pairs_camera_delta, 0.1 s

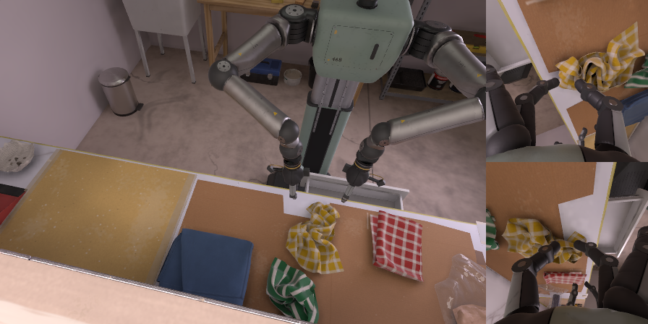R 200 114 1166, 18 69 70, 24 -72 65, 21, tips 0 -20 145, 23 102 129, 0 18 146, -23 102 129. L 396 128 1163, -15 75 64, -50 51 -71, 24, tips 0 22 145, 23 -103 129, 0 -20 147, -23 -103 129. Base. Camera 1979, 1 -61 -79

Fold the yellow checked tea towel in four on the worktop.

R: position x=+0 y=+0 z=+0 grip=-1 thumb thumb_x=+0 thumb_y=+0 thumb_z=+0 index index_x=+0 index_y=+0 index_z=+0 middle middle_x=+0 middle_y=+0 middle_z=+0 | L: position x=-1 y=-2 z=+6 rotation rx=-3.9 ry=+4.1 rz=+3.7 grip=-1 thumb thumb_x=+0 thumb_y=+0 thumb_z=+0 index index_x=+0 index_y=+0 index_z=+0 middle middle_x=+0 middle_y=-1 middle_z=+0 ring ring_x=+0 ring_y=+0 ring_z=+1 | base forward=+0 left=+0 turn_left=+0.0
